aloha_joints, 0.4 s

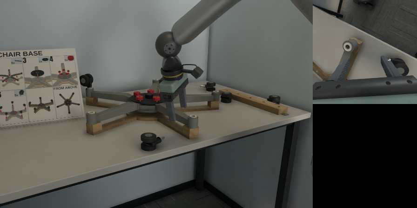R joints -17 38 8 94 -21 58 32, 544 162 111, -3 -25 -97, -9 96 -25, 76. Torso joints 460. Camera 75 974 427, 54 -79 -30, -82 -57 1
[-0.301, 0.660, 0.143, 1.645, -0.365, 1.007, 0.551, 0.69, 0.460]

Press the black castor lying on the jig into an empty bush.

[-0.424, 0.886, 0.214, 1.313, -0.572, 1.355, 0.062, 0.69, 0.460]
